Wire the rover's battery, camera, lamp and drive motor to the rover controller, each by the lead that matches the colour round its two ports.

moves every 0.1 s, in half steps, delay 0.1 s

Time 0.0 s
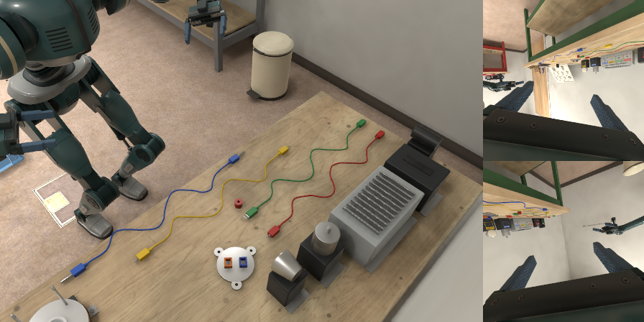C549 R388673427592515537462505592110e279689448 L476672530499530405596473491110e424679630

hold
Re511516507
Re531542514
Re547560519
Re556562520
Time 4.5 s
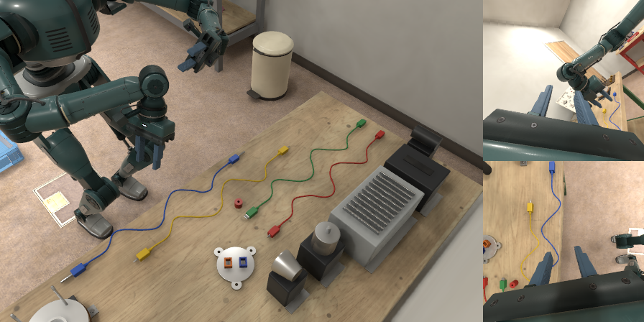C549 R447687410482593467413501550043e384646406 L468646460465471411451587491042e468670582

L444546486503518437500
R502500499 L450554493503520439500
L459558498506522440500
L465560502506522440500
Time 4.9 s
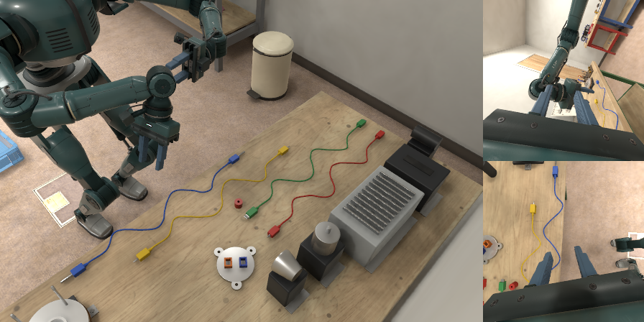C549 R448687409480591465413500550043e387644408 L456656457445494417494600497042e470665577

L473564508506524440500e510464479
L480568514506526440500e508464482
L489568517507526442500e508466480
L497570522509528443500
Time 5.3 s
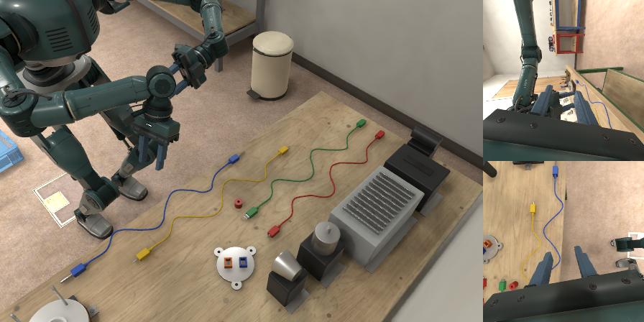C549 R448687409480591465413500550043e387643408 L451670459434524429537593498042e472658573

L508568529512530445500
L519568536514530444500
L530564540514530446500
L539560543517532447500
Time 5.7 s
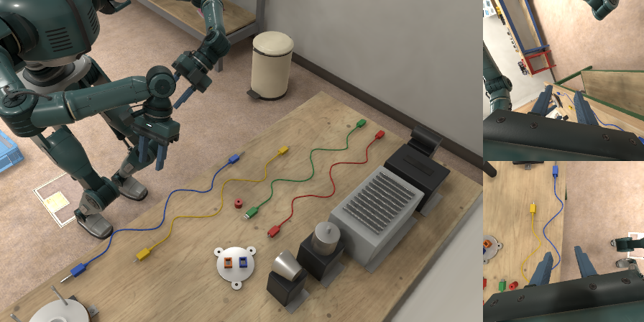C549 R448687409480591465413500550043e387643408 L453685466437556446570571492042e474652570

L550556550519532448500
L558548555521532448500
R500500500 L568540563524532449500
L577530566527532452500
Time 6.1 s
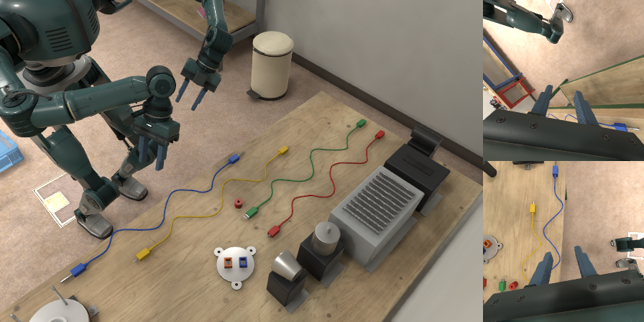C549 R448687409480591465413500550043e387643408 L465696477454583470589542481042e474645568

L585518569532532452500e497456492
L591506573534530453500e497452491
L595492580537528455500e497454491
L598478583537528457500e495456498
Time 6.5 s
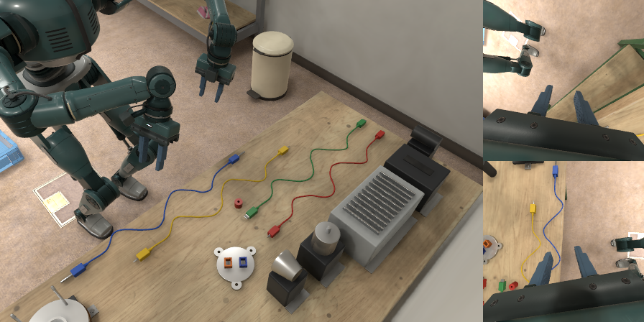C549 R448687409480591465413500550043e387644408 L483699493482598499593517467042e474637566

L598466583541524460500
L591456580540520464500
L576452568536516470500
L555460550526510478500
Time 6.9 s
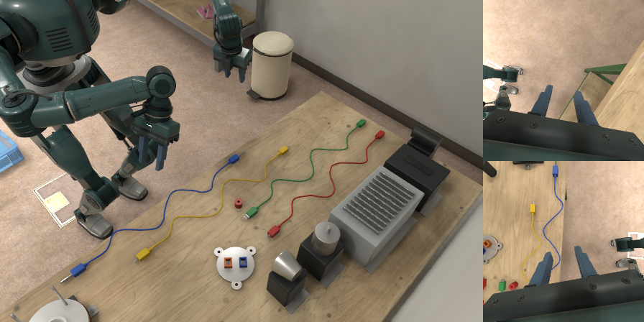C549 R448687409480591465413500550043e387644408 L503691510511596527588503453042e473628566

L529478526515504488500
L509494507505502496500
hold
hold
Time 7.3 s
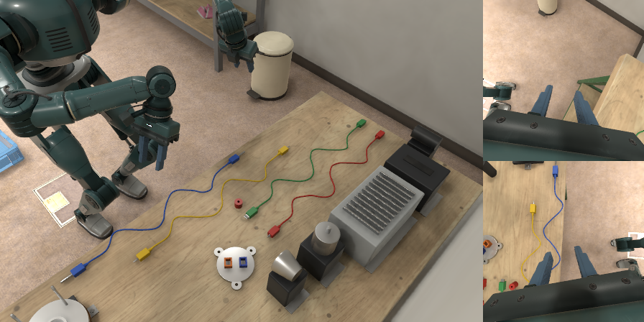C549 R448687409480591465413500550043e387644408 L508687515520592535587500450042e472625565

B501501500
B505503498
B511507495
B518513492
B525517490
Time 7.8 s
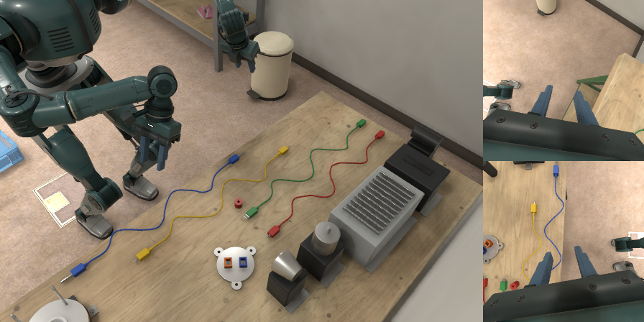C549 R450687409480592465414500550043e389643408 L511687514520592535587500450042e475625565

B531521488
B537525486
B542529483
B546531481
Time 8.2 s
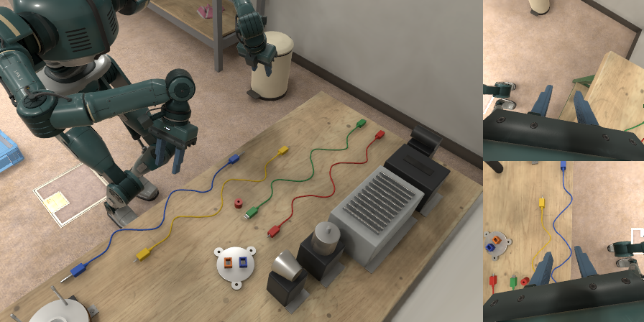C549 R461687406479592466415500553043e400644408 L525687509521592534585500447042e491625562

B549533480
B552535479
B555536478
B556537478
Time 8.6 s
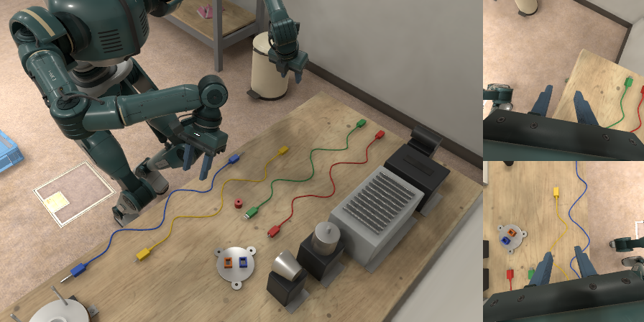C549 R479687402477592467419500558043e418644407 L549687501523592533582500442042e518625555

B556537478
B555537478
B554536478
B552535479
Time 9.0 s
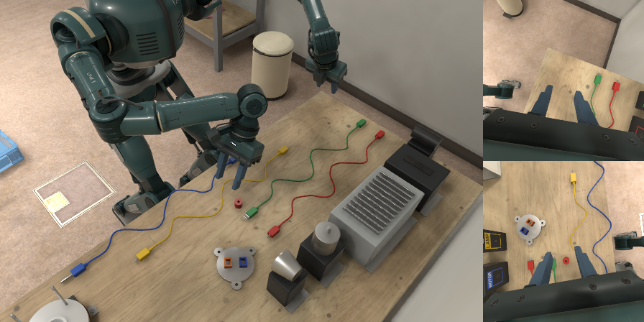C549 R499687395474591469423500563043e439644404 L576687489525592531578500437042e548625546

B548532481
B545530482
B540527484
B535524486
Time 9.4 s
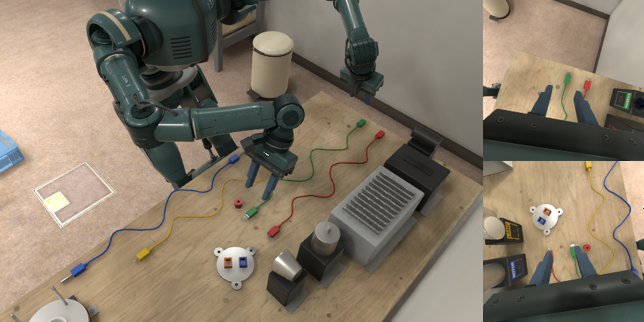C549 R517687388473591470426500568043e457644401 L598687478527592530574500432042e574625535

B529520488
B523515490
B517511493
B510507496
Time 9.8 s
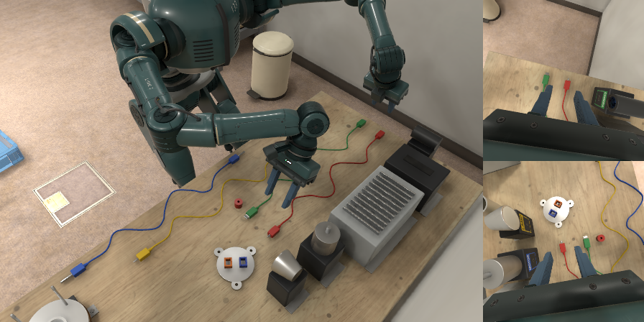C549 R527687383471591471429500570043e468644398 L612687470528592529571500430042e590625528

hold
hold
hold
hold
